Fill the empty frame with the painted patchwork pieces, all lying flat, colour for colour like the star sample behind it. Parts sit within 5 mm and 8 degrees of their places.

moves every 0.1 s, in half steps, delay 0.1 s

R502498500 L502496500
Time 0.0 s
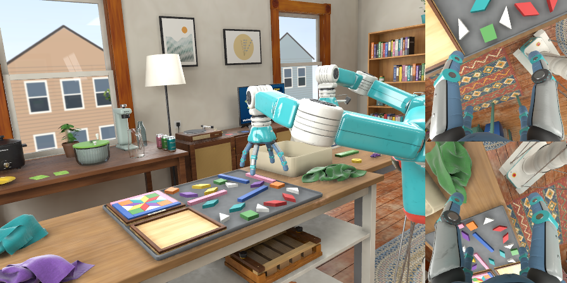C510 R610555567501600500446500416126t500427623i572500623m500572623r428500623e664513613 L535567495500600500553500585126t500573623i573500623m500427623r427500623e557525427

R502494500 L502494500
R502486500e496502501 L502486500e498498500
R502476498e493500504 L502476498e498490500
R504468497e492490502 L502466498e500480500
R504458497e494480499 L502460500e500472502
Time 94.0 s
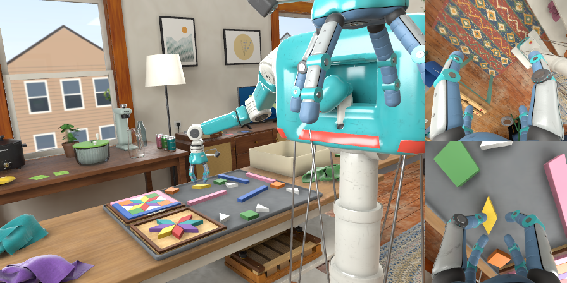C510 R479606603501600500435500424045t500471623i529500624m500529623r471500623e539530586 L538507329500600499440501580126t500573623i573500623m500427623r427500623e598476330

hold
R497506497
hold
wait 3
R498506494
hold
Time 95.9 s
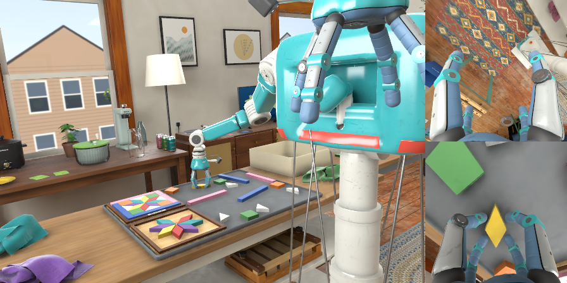C510 R480614606500600500432500427045t500471623i529500624m500529623r471500623e538533584 L538507329500600499440501580126t500573623i573500623m500427623r427500623e598476330

hold
hold
Rt500504500i494500499m500496500r504500500
R495506497t500505500m500495500
Rt500505500i494500499m500495500r504500500
Rt500505500i495500500m500495500r504500500
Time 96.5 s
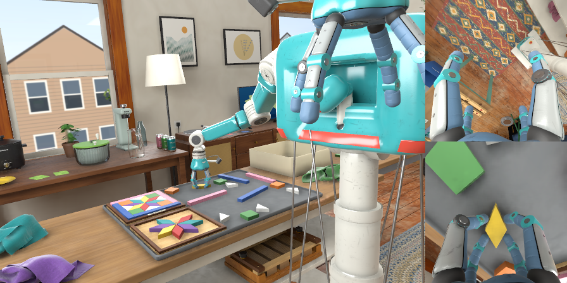C510 R479614606500600500432500427038t500475623i525500623m500526623r474500623e537533584 L538507329500600499440501580126t500573623i573500623m500427623r427500623e598476330

Rt500505500i495500500m500495500r504500500
Rt500500499i501500500m500499500r505500500
R497498497t500503498i496500498m500495498r504500498
R497490497t500507497i490500496m500490496r508500497
R499478498t500509497i487500495m500488495r510500496
R499472496t500507498i490500496m500490496r508500497
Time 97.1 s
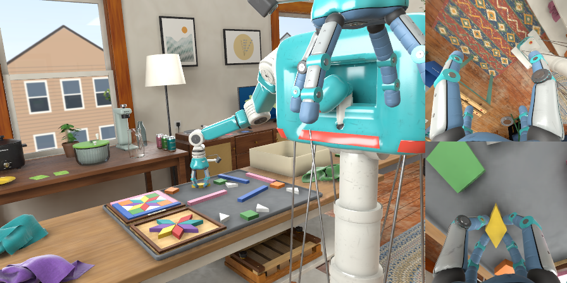C510 R479612606500600500432500427033t500477623i523500623m500523623r476500623e537533584 L538507329500600499440501580126t500573623i573500623m500427623r427500623e598476330

R494474481499506498500
R490480461499516498500
R487484437499526496500t500507497r509500496
R481486414498536494500i490500496
R475492393498544492500t500508497m500490496
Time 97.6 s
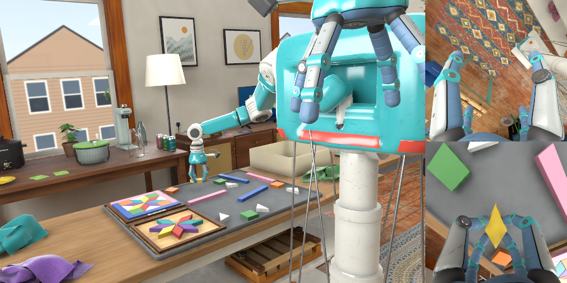C510 R478605599501600500424501435032t500477623i522500623m500523623r477500623e539530586 L538507329500600499440501580126t500573623i573500623m500427623r427500623e598476330

R474502382498550492500
R475506378498552492500t500509497i488500495m500488495r511500496
R475506378496552493500i487500495m500487495r512500496
R473506379496552493500
R473508379494554494500t500509496e515546462
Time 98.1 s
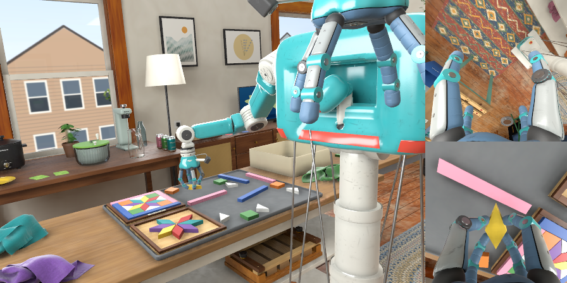C510 R472603568506600497404505474032t500477623i522500623m500522623r477500622e532540578 L538507329500600499440501580126t500573623i573500623m500427623r427500623e598476330

R473508379494554494500r512500495e519548459
R475506378494552495500e518546457
R475506380494552495500
R474508382494552495500
R475512393495548497500
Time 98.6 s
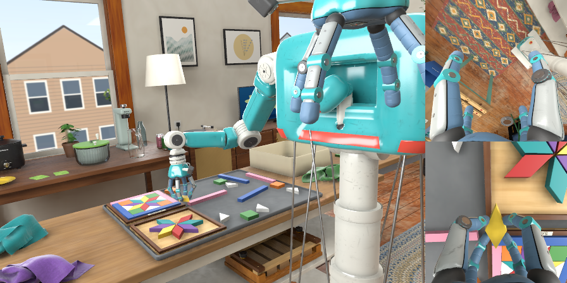C510 R466603535507599489403509523032t500477623i522500623m500522623r477500623e523554560 L538507329500600499439501580126t500573623i573500623m500427623r427500623e598476330

R478516404495542497500
R484518429495530497500
R488518454496520499500
R493518477498510501500
R493518492
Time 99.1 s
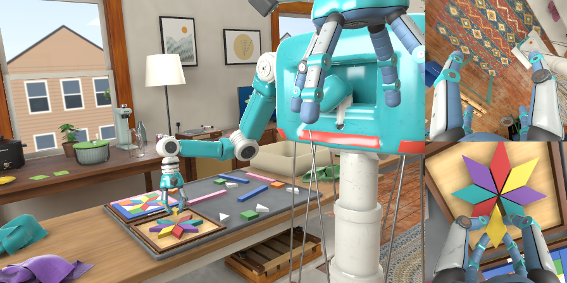C510 R461606513504599484416513553032t500477623i522500623m500522623r477500623e519561544 L538507329500600499439501580126t500573623i573500623m500427623r427500623e598476330

R495514497
hold
R497508499
hold
hold
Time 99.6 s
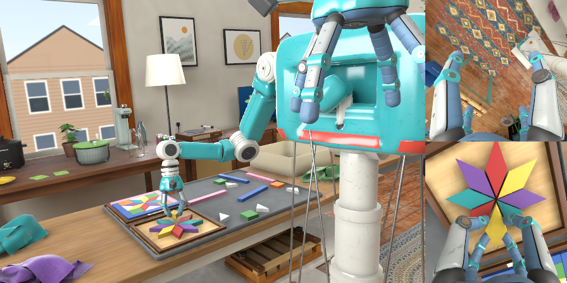C510 R461607512504599483417512554032t500477623i522500623m500522623r477500623e519562543 L538507329500600499439501580126t500573623i573500623m500427623r427500623e598476330

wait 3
R494506500
hold
R496506499
hold
Rm501487494
Rm501487494
R496510499m501487494
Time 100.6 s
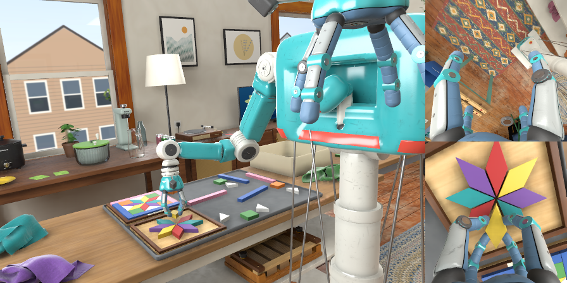C510 R461607513504599483417512554032t500477623i522500623m500522623r477500623e519562543 L538507329500600499440501580126t500573623i573500623m500427623r427500623e598476330

R496512499m501487495
R496516499m501487495r512499495
R495518497m501487495r512499495
R496514495m501487495r512499495
R496510493m502487495r512499495
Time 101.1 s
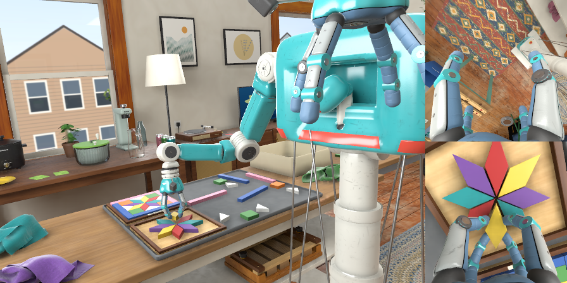C510 R461609513504599483417512554032t500477623i522500623m500522623r477500623e519562543 L538507329500600499440501580126t500573623i573500623m500427623r427500623e598476330

R496508493m502487495r512499495
R496508495i487499495m502487495r512499495
Ri487499495m502487495r512499495
Ri487499495m502487495r512499495
Ri487499495m502487495r512499495
Ri487499495m502487495r512499495
Rt500507497i490499496m501490496r509499496
R496508499t500502499i497500499m500497499r503500499
Rt500499500i501500500m500501500r499500500
R497508497t500498500i502500500m500502500r498500500
R497508497t500497500i503500500m500503500r497500500
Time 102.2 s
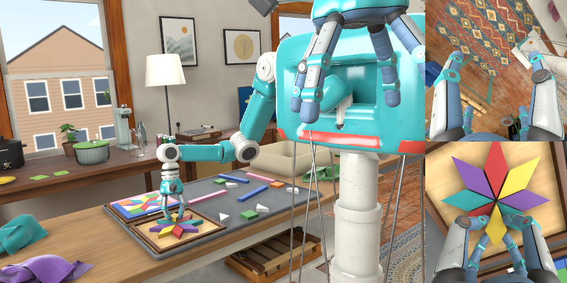C510 R461610512504599483417512554034t500476623i523500623m500523623r476500623e519562542 L538507329500600499440501580126t500573623i573500623m500427623r427500623e598476330

Rt500497500i503500500m500503500r497500500
R496502499
R496488499t500498500i503500500m500502500
R497478499500502500500m500502500r499500500
R511484501500508500500
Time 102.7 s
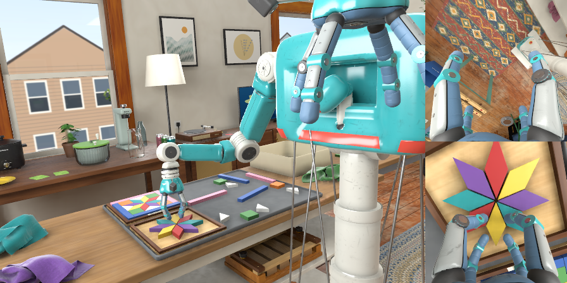C510 R461608512504599483417512554041t500473623i527500623m500527623r473500623e519562543 L538507329500600499440501580126t500573623i573500623m500427623r427500623e598476330

R529494506502514499500
R556498512504526499500
R578500515504536501500
R596504520506544500500
R606506524506550498500
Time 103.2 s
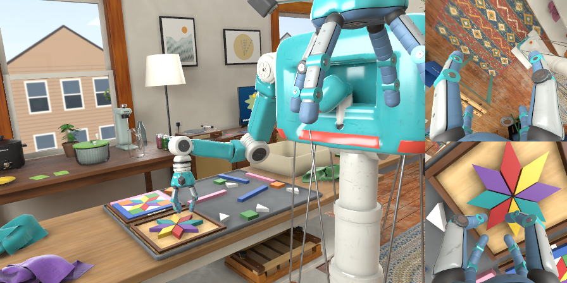C510 R473604515500599486428510569043t500472623i528500623m500528623r472500623e532564545 L537507329500600499440501580126t500573623i573500623m500427623r427500623e598476330

R610506524506552498500
R610506522508552498500
R612506522507552496500
R612506522505552494500
R610506522505552494500
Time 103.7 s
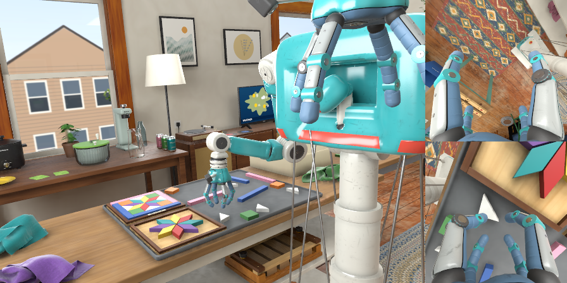C510 R503605522496600493469505595043t500472623i528500623m500528623r472500623e566564541 L538507329500600499440501580126t500573623i573500623m500427623r427500623e598476330

R608506523506550494500e668404494
R598512520506546494500e647388527
R585518517503540495500e624386541
R562520512501530496500e597400535
R539518505501518496500e575418519
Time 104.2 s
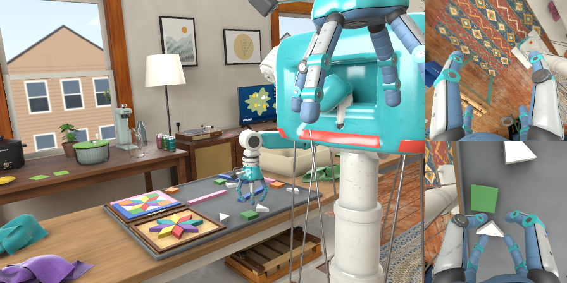C510 R531606529498600500514501599043t500472623i528500623m500528623r472500623e596549540 L538507329500600499440501580126t500573623i573500623m500427623r427500623e598476330

R519514500501508497500e555434516
R506510498499504498500e543444524
hold
R495506497
hold
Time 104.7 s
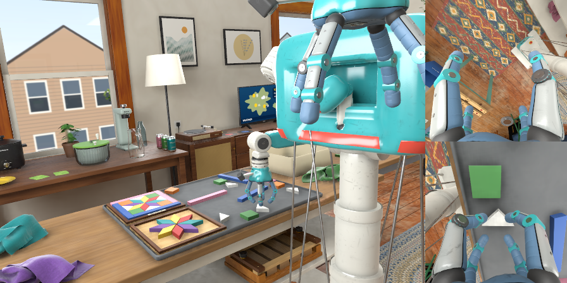C510 R538607530500600500524500597043t500472623i528500623m500528623r472500623e600544543 L538507329500600499440501580126t500573623i573500623m500427623r427500623e598476330

hold
R496516499500500500500
R496528501499504498500
R496530499
R495526497
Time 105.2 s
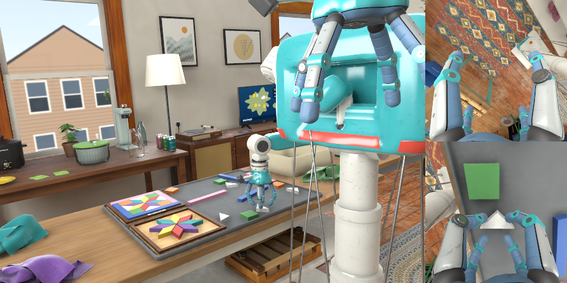C510 R537611530500600500526500597043t500472623i528500623m500528623r472500623e600545542 L538507329500600499440501580126t500573623i573500623m500427623r427500623e598476330

R497522497
R497516499
R497510497
hold
hold
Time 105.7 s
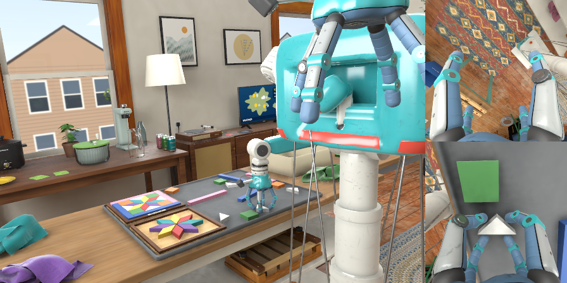C510 R537614530500600500526500597043t500472623i528500623m500528623r472500623e599545541 L538507329500600499440501580126t500573623i573500623m500427623r427500623e598476330

hold
hold
hold
R497502497
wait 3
R495506497t500505500i495500500m500495500r504500500
R496506499
R497506499500498500500t500505500m500495500r504500500
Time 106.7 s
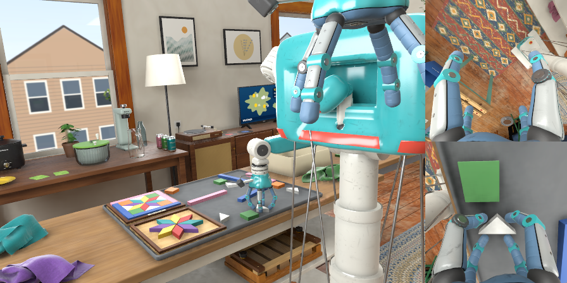C510 R537614530500600500526500597042t500473623i528500623m500528623r473500623e599545541 L538507329500600499440501580126t500573623i573500623m500427623r427500623e598476330

R497506499t500505500i495500500m500495500r504500500
Rt500505500i495500500m500495500r504500500
Rt500505500i495500500m500495500r504500500
Rt500501500i499500500m500499500r501500500
R497504497t500504498i494500497m500494497r505500498
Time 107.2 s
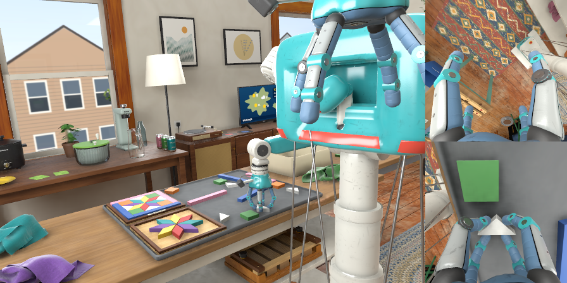C510 R537614531500600500525500597029t500479624i522500624m500522624r477500623e599545542 L538507329500600499440501580126t500573623i573500623m500427623r427500623e598476330

R497498497t500508496i489500495m500489495r510500496
R497490497t500510495i486500493m500486493r513500494
R497480497m500487495
R492472496m500489495
R478470490498500501500m500490496r508500497
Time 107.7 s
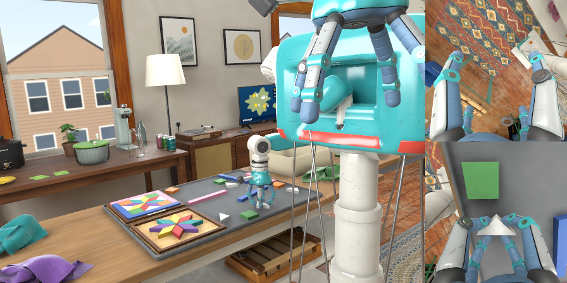C510 R538610531500600500525500597026t500479623i521500623m500519622r481500622e600544542 L538507329500600499440501580126t500573623i573500623m500427623r427500623e598476330

R459474483497498503500
R432482477495498506500e495492523
R409490470494496508500e473512521
R389498461495496510500e458524513
R378504458493496511500e448528508
